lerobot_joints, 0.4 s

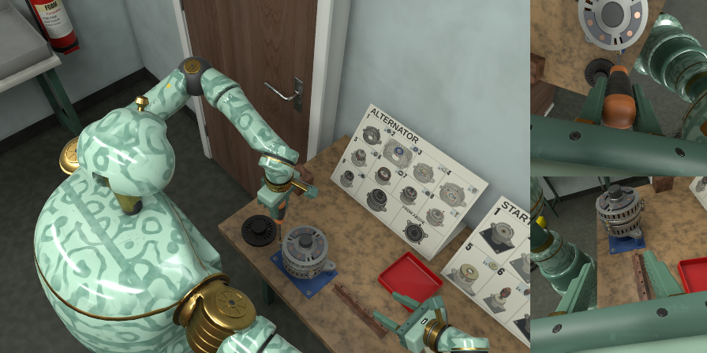R joints 60 74 -80 76 -58 95 -139, 395 -376 223, -2 88 -48, 100 2 -1, 60. L joints 106 6 -104 102 -106 91 -14, 358 -30 284, 1 1 -100, -99 -16 -1, 29. Torso joints 461. Base. Camera -71 -521 1283, 38 47 -80, 76 -65 -3
{"right_j1.pos": 59.7, "right_j2.pos": 74.4, "right_j3.pos": -79.8, "right_j4.pos": 75.5, "right_j5.pos": -58.4, "right_j6.pos": 95.0, "right_j7.pos": -138.6, "right_grip.pos": 54, "left_j1.pos": 106.4, "left_j2.pos": 6.4, "left_j3.pos": -104.0, "left_j4.pos": 102.5, "left_j5.pos": -106.1, "left_j6.pos": 90.5, "left_j7.pos": -14.3, "left_grip.pos": 26, "t1.pos": 461.5, "forward.pos": 0.0, "left.pos": 0.0, "turn_left.pos": 0.0}

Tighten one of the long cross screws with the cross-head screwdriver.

{"right_j1.pos": 59.7, "right_j2.pos": 74.3, "right_j3.pos": -79.8, "right_j4.pos": 75.4, "right_j5.pos": -58.4, "right_j6.pos": 95.1, "right_j7.pos": -138.7, "right_grip.pos": 54, "left_j1.pos": 102.9, "left_j2.pos": 7.1, "left_j3.pos": -101.0, "left_j4.pos": 102.1, "left_j5.pos": -110.3, "left_j6.pos": 94.7, "left_j7.pos": 36.6, "left_grip.pos": 0, "t1.pos": 461.5, "forward.pos": 0.0, "left.pos": 0.0, "turn_left.pos": 0.0}
